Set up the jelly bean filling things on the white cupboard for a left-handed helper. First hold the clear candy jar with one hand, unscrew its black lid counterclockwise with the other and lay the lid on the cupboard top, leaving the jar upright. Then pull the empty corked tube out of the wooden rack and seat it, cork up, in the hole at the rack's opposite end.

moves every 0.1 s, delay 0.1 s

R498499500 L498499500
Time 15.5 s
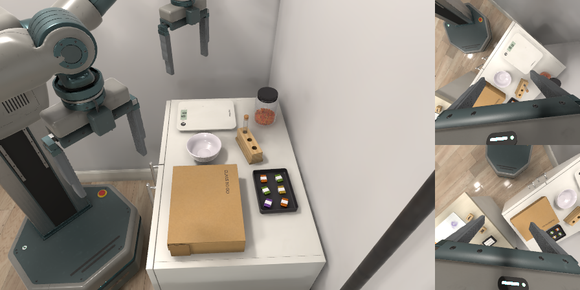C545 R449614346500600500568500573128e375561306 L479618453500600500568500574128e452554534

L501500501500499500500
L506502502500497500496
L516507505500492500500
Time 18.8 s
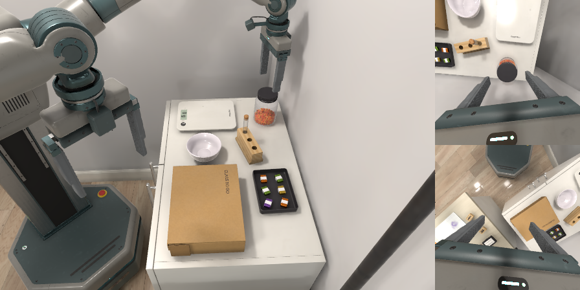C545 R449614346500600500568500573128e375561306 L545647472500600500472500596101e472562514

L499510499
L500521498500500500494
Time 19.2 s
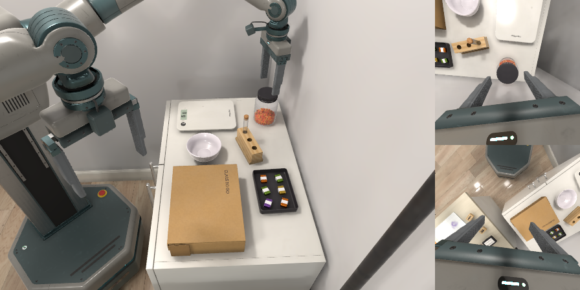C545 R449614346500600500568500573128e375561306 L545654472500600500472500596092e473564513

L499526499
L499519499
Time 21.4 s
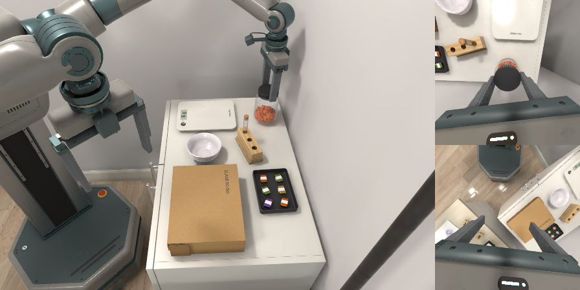C545 R451617353500599512576492564128e377566305 L545657471500600500485500599070e473566514

R512520548522521501500 L491472500500554500500
R513520548523522501500 L490474499500560500500
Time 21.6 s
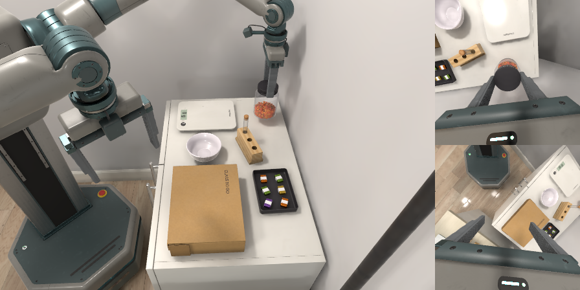C545 R453621362501597524584486553128e379572305 L544653471500600500513500599070e472567516

R513519549523522501500 L488476498500563500500
R513519548523522501500e504536494 L485479497501564500500
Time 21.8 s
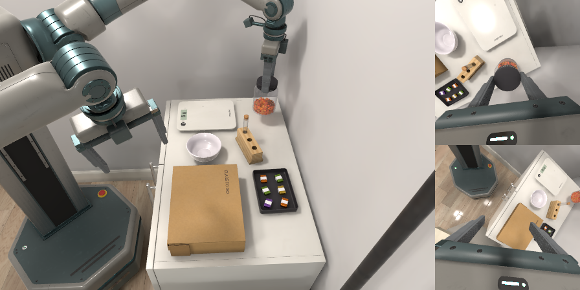C545 R456625370505593537590480539128e380578304 L543648471501600500549500587070e471567519

R514518548523522501500 L481482494501564500500
R514518547523522501500 L475486491500564500500
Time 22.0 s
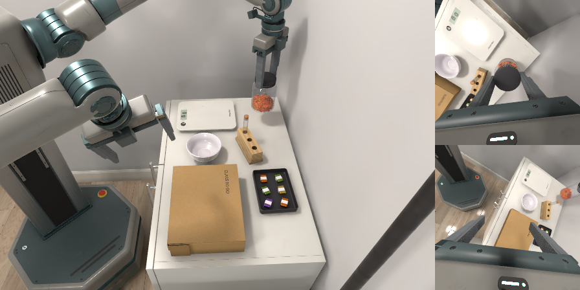C545 R459628379510587548594477523128e380584302 L540645471500600500579500562070e470568521

R514518547522521501500 L469491488500564500500
R514519546521520500500 L465494485500564500500
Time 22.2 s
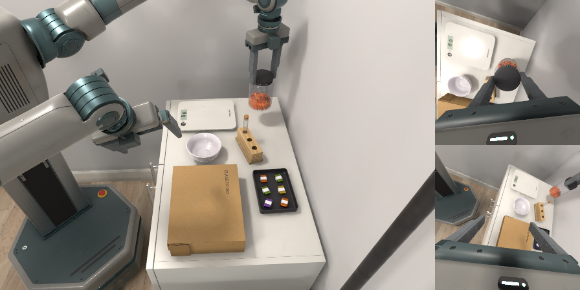C545 R461632387516580558597476507128e380590302 L536643469500600500596500527070e469570524

R515519546520519500500 L462496483500565500500
R515519546520519500500 L461497482500565501500
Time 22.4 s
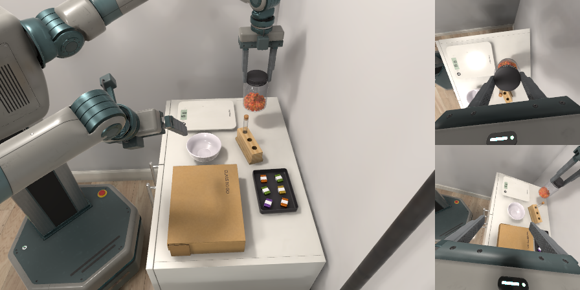C545 R464635396523573565597476492128e380597302 L530643466501600500599499487070e468572526

R515518546519519500500 L461498482500564501500
R515518545519519500500e507525509 L462497482500564501500
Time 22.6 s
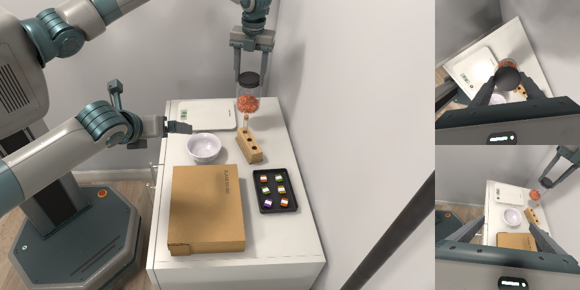C545 R467639404530565570595479478128e381602303 L523642463501600500586500449070e467574528

R515518544519519500500 L462497482500564500500
R515518543519518500500 L462497483500564500500
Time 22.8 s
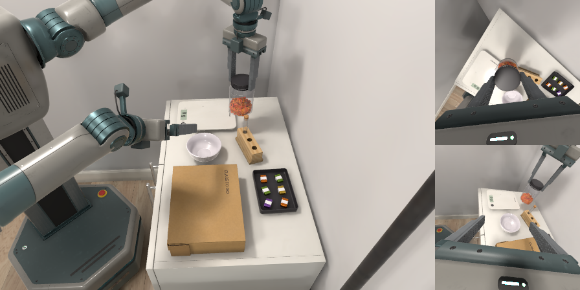C545 R470642411539557572592483465128e383606304 L517642460500600500560500420070e466575529

R513517541517517500500 L464498484500560500500
R511515539516515500500 L466498485500555501500
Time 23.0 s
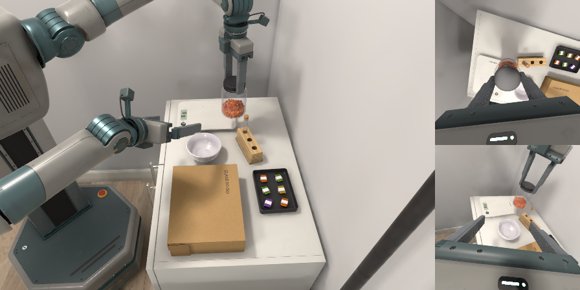C545 R473646419546549574587488453128e385608307 L510642457501600500525500403070e466576530

R511513537514513500500 L467498485500555501500
R514512536513511500500 L465497484500558501500
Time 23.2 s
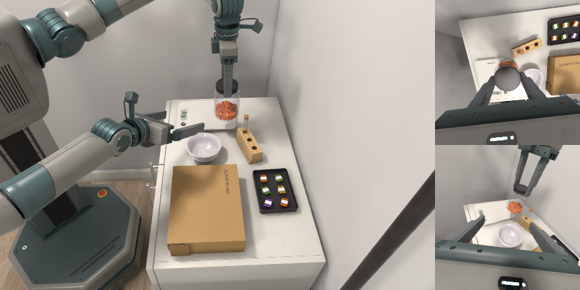C545 R476649426553543573583493445128e387616311 L505642454501600500492500400070e466576530

R519510534510509500493 L465497483500559500500e502499497
R521509533506506500500 L467497485500555500500
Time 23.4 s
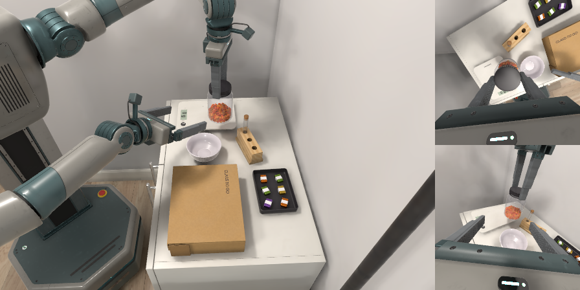C545 R479651432557537573579498439128e388628317 L499642451501600500457501410070e466576529

R523507532503504499494 L472498488500545501500
R523506531 L480498491500532501500
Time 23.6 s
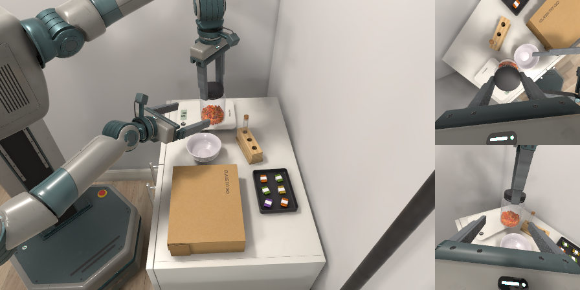C545 R483653438559535572577500437117e391633324 L493642448501600500429501429070e467575529

R522505528500501499497 L487498494499519501500
R520504525 L493498497499509500500
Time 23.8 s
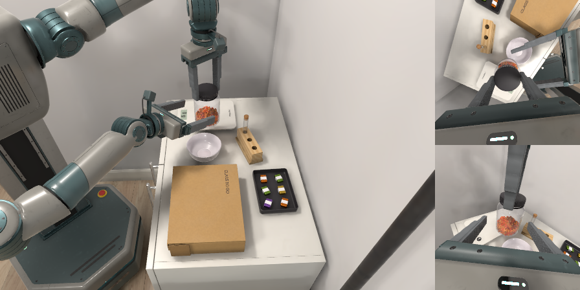C545 R487654444560534572577500436114e394634330 L490642447500600500418500443070e467574528

R516503520e514493525
R511501515 L498498500500501500500
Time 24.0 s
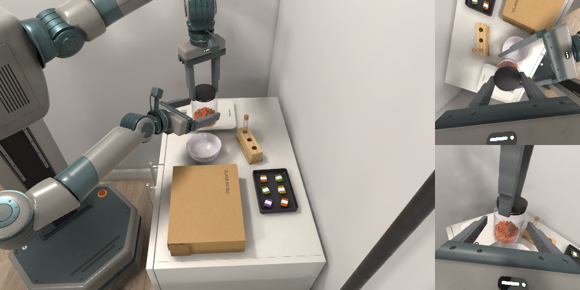C545 R491655448560534572577500436114e396633335 L489642446500600500415500447070e467575528

R506500508
hold
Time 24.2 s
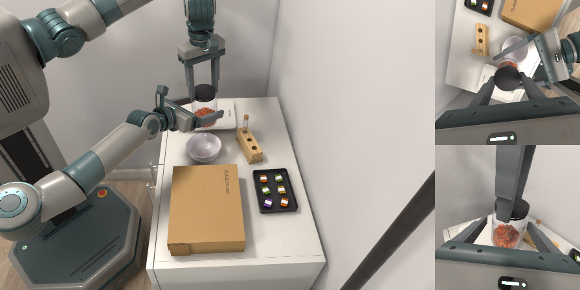C545 R493655451560534572577500436114e397632337 L489642446500600500415500448070e467575528

hold
hold
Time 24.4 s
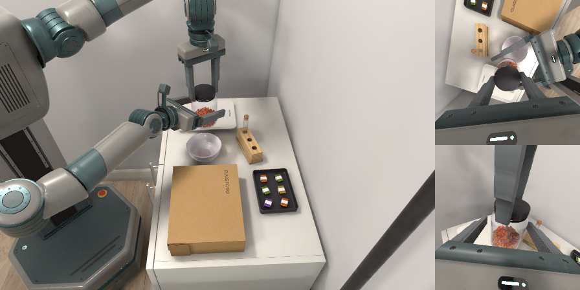C545 R494655451561534572577500436114e398632337 L489642446500600500415500448070e467575528

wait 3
R497498501
hold
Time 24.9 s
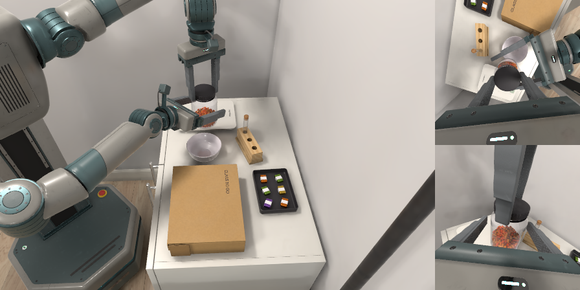C545 R493655451561534572577500436114e397632337 L489642446500600500415500448070e467575528

R497498500
hold
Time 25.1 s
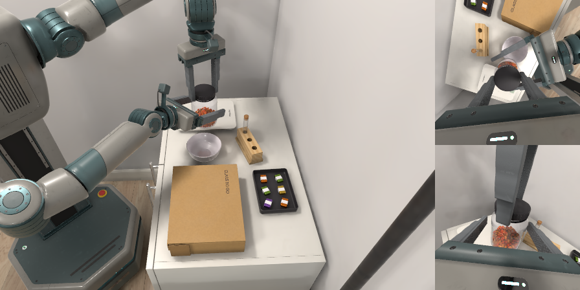C545 R493655451561534572577499436114e397633337 L489642446500600500415500448070e467575528

hold
hold
R498499500500500500460
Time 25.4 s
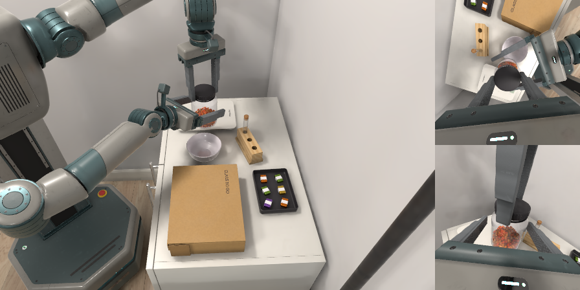C545 R493655451561534572577500436114e397633337 L489642446500600500415500448070e467575528

R498498500500500500460
R498498500500500500460
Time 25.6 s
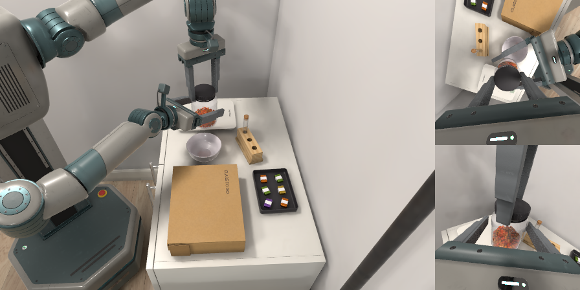C545 R493655451561534572576500435080e397633337 L489642446500600500415500448070e467575528

R497498501500500500460
R498498501500500500490 L499498500500499499500
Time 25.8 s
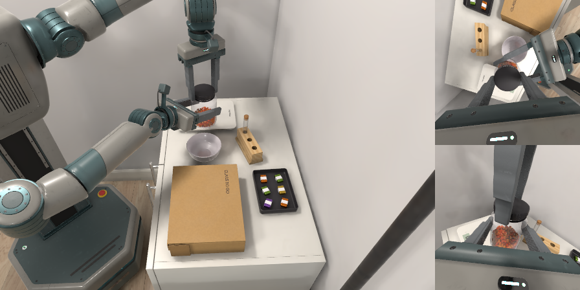C545 R493655451561534572576500436081e397632337 L489642446499600500415499448070e467574528

R498498501500500500490 L499498500500491499500
R498498501500500500490 L498498501500480499500
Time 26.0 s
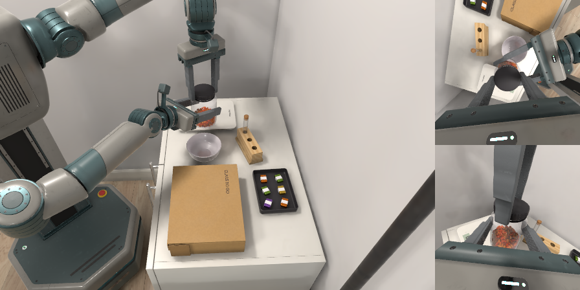C545 R493655451560534572577500436081e398632337 L489642447499600500415500447070e467574528

L498498500500461499500
L498498500500443499500
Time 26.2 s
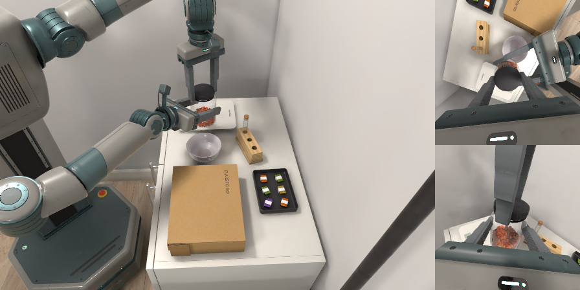C545 R493655451558534574579500438081e398628336 L489642447499600500424500435070e467574528

L499498499500432499500e499497501
L499498499500430499500
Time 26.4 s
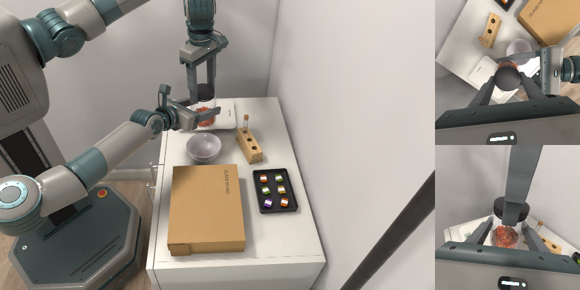C545 R493655451559535573578499437081e398630337 L489641447499600500456500410070e466573528

L498498499500432499500
L499498499500433499500
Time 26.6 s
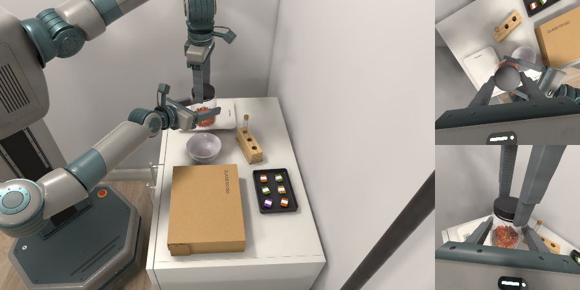C545 R493655451561534572576499436081e397633337 L489641446499600500497500400070e466572528

L499498499500433499500
L499498499500434499500e499494499
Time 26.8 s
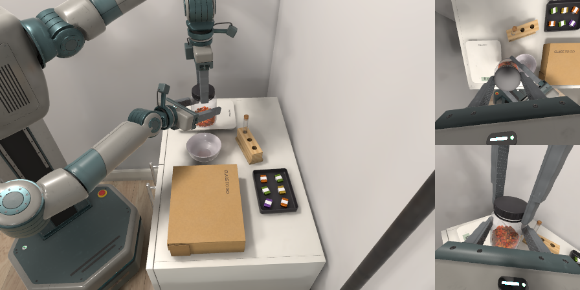C545 R493655451561534572577499436081e397633337 L489641446499600500537501407070e466570528

L499498499500434498500
L499499499500434498500
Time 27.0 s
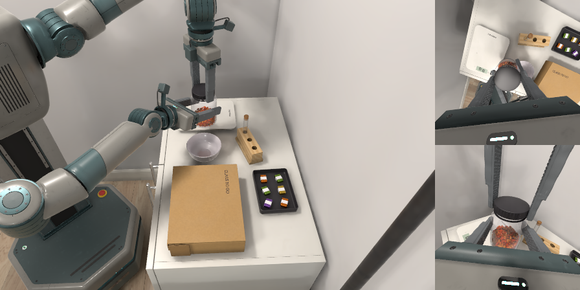C545 R493655451561534572577499436081e397633337 L489641446499600500570501429070e466569527

L499499499500433499500
L500498499500433499500e498491498
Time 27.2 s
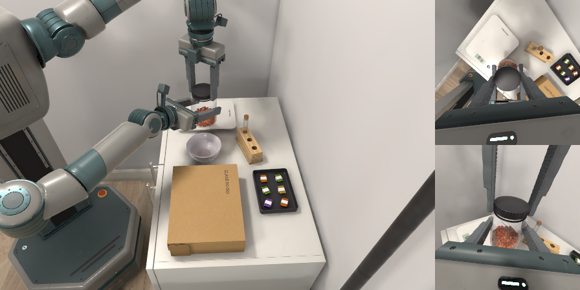C545 R493655451561534572577499436081e397633337 L489641446499600500593501463070e465567527

L500498500500434499500
L500498500500434498500
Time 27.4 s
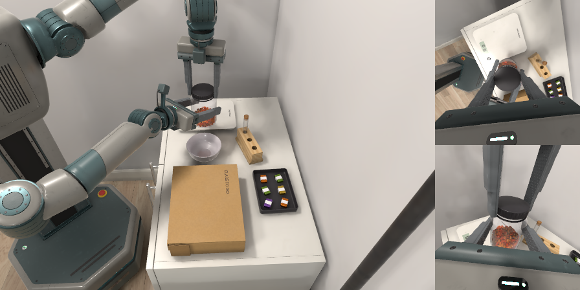C545 R493655451561534572577499436081e397633337 L489641446499600500600501503070e465565527

L500498501501434498500
L500498501501433498500
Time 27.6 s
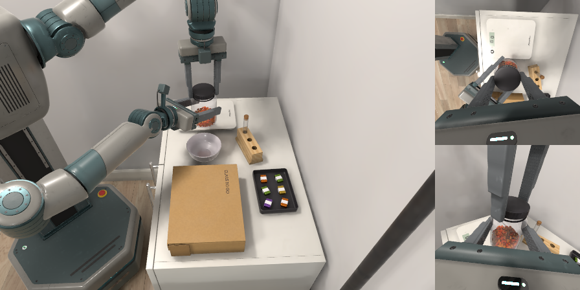C545 R493655451561533572577499436081e397633337 L489641446499600500591501542070e464563526

L500498501501433499500
R498499500 L500498501501433499500e496485495
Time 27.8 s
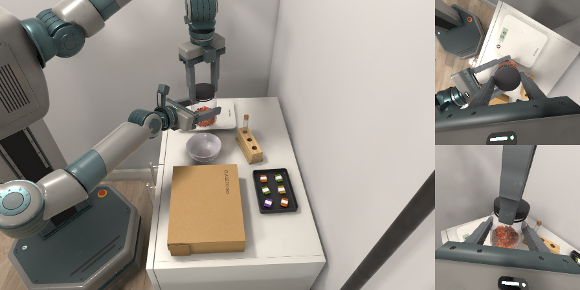C545 R493655451561533572577499436081e397633337 L490641446499600499567501575070e463560526

L499498501501434499500
L499499501501434498500
